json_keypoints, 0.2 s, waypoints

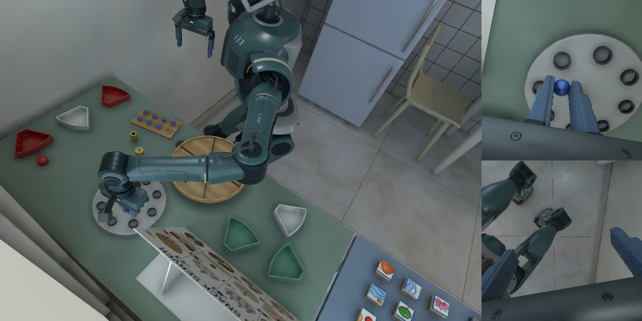R 262 -38 241, 0 2 -100, 90 -44 -1, 110. L 431 533 96, 0 -2 -100, 87 -50 1, 19. Base. Camera 266 925 870, -16 -58 -79, -99 8 14
{"right": {"points": [261.6, -39.5, 361.4, 203.5, -8.6, 241.8, 319.9, -66.4, 241.0]}, "left": {"points": [431.8, 535.0, 215.8, 448.1, 523.4, 95.9, 414.6, 542.6, 95.7]}, "base": [0.0, 0.0, 0.000]}

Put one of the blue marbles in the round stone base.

{"right": {"points": [261.6, -39.7, 361.4, 203.5, -8.8, 241.9, 319.9, -66.6, 241.0]}, "left": {"points": [434.8, 541.2, 197.6, 449.8, 531.9, 77.6, 419.6, 549.3, 77.6]}, "base": [0.1, -0.1, 0.000]}
